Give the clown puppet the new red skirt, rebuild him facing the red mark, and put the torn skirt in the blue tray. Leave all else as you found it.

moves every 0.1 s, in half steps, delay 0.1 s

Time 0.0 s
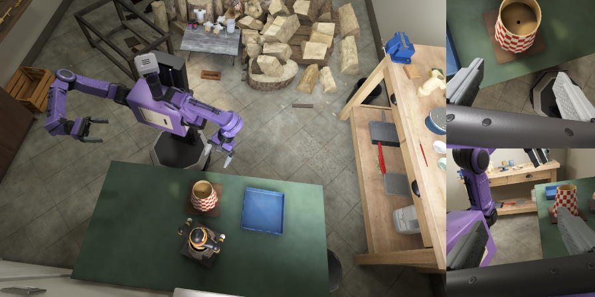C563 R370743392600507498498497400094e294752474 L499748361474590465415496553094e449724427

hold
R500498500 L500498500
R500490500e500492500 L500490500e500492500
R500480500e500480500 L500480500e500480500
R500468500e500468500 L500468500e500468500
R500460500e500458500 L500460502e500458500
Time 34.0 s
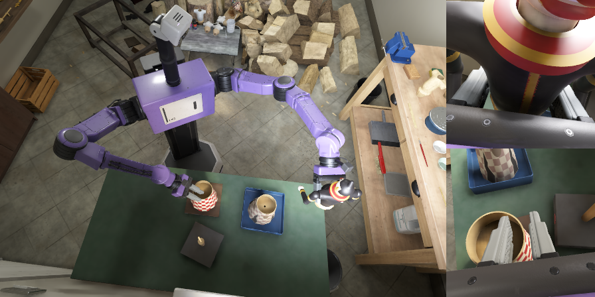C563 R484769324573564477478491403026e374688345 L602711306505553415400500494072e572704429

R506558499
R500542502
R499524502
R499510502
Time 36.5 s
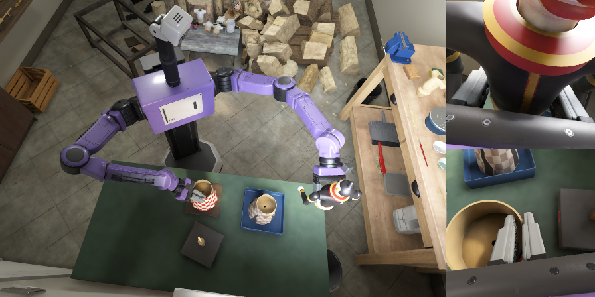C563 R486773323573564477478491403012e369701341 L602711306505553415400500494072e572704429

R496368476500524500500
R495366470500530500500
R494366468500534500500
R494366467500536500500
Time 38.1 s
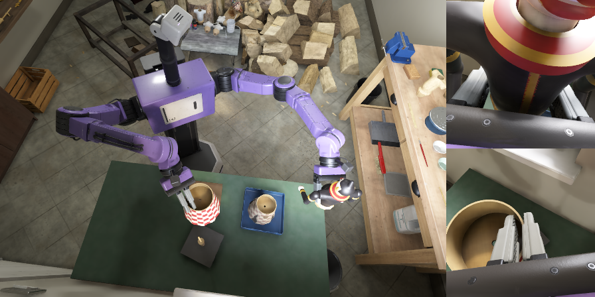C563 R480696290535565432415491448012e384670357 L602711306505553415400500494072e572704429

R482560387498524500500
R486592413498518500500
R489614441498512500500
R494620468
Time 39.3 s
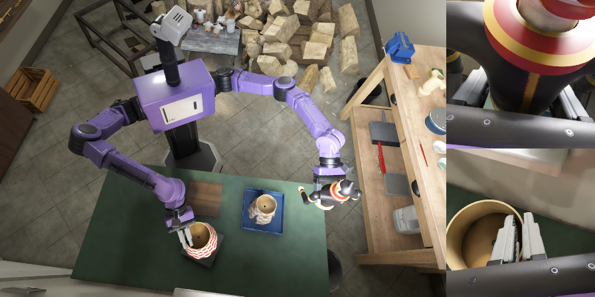C563 R477727269525564428409491461011e390680347 L602711306505553415400500494072e572704429

hold
R500502502
R500506502
R499510502
R498512500
R498512500
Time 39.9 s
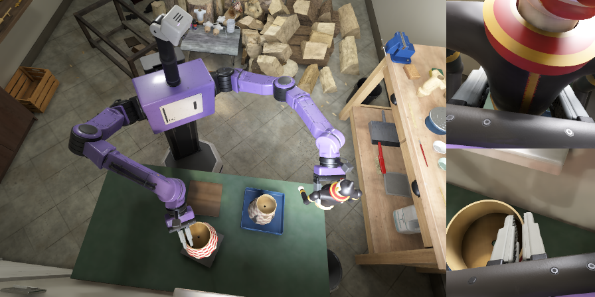C563 R478729269525564428409491461011e390680347 L602711306505553415400500494072e572704429

R498512500
R498512500
R498512500
hold
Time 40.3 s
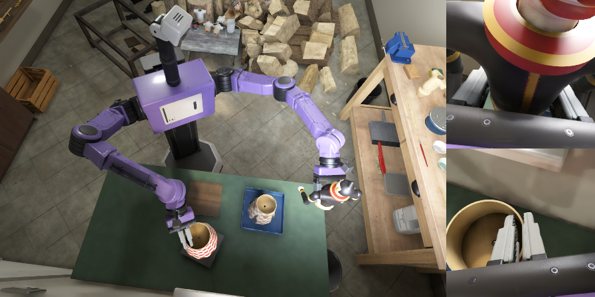C563 R477731269525564428409491461011e390681346 L602711306505553415400500494072e572704429

hold
hold
R500524502
R500552502
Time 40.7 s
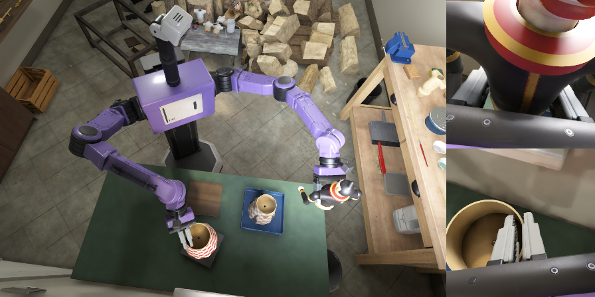C563 R477732269525564428409491461011e390681346 L602711306505553415400500494072e572704429

R500590502
R498612500e516530480
R498626500
R499624502
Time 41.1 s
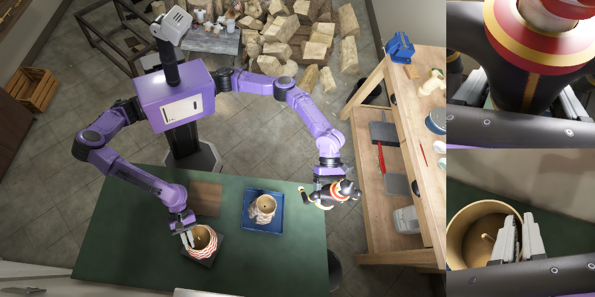C563 R478746269525564428408491461011e391684344 L602711306505553415400500494072e572704429

R499606502
R499586502
R499560502
R499542502
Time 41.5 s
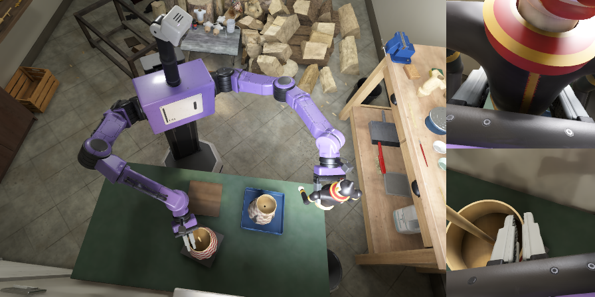C563 R478764269525564428409491461012e394691340 L602711306505553415400500494072e572704429

R500522502
hold
hold
hold
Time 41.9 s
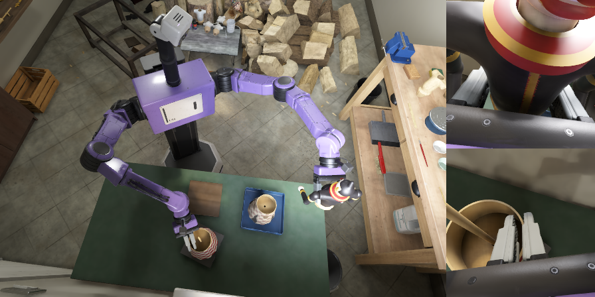C563 R478768269525564428409491461011e396693338 L602711306505553415400500494072e572704429

R498498500500500500514
hold
hold
hold
R498496500 L494498500
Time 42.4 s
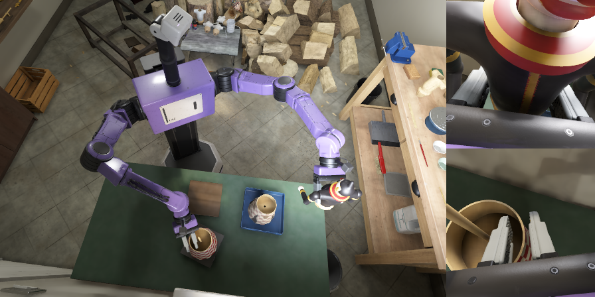C563 R478768269525564428409491461025e395693338 L602711306505553415400500494072e572704429

R497476505 L471498493500502500500
R496454507 L443498486500506500500
R492436510 L405496476500510500500
R483432513500500498500 L379496471500514500500
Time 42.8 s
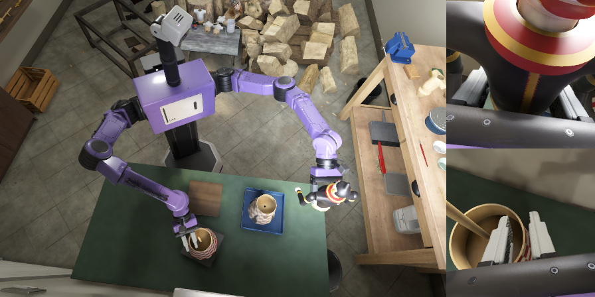C563 R477764270525564428409491461025e395692339 L597712304504553415400500496072e572704429

R457438511497496497500 L363496464498516500500
R429446505496494493500 L358498461500518500500
R401462500493490489500 L358498461500518500500
R386472498493488487500 L358496461500518500500
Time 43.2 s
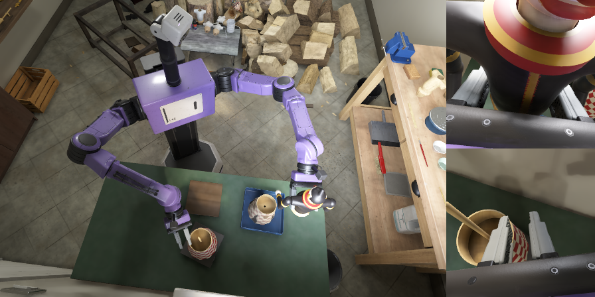C563 R470754271528563427409492459025e386687343 L576712299496553415400500505072e571702427

R378482498493488487500 L359496463498516500500
R380484499493488487500 L359496463498516500500
R393486500493490489500 L361496465498516500500
R407488499493490489500 L361498465500516500500
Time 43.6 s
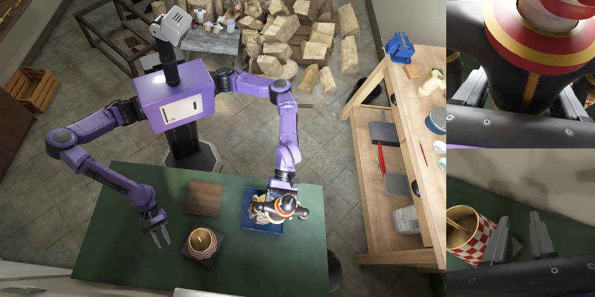C563 R448750271539556427412498452025e357694351 L549711291487553416401500515072e565700419

R430492499496492493500 L361498465500516500500
R448494499497494495500 L363498462500516500500e450484449
L363498462500518500500e444484448
R488498501 L363498464498518500500e441490445
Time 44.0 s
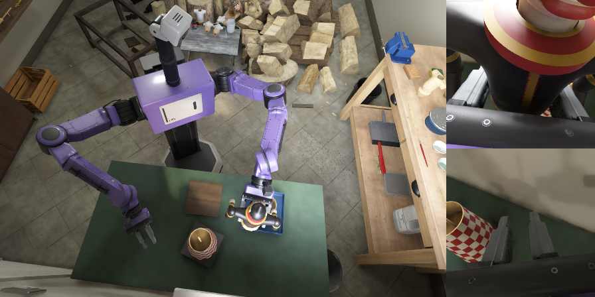C563 R438749271544553427414500448025e346702357 L526711285479553418403500525072e557697410

L363498464498516500500
L363498464498516500500
L361500465500516500500
L364506466500516500500
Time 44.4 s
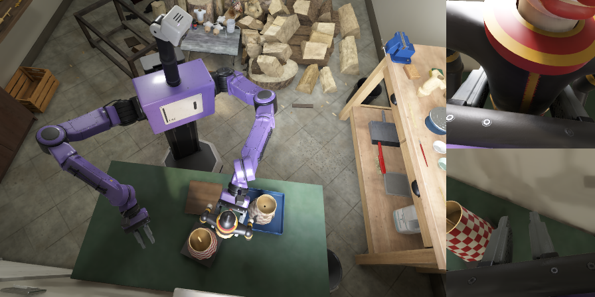C563 R438749271544553427414500448025e346702357 L503711279471553420406500534072e545697401

L379518471500514500500
L403528475498512500500
L441536486
L471538493
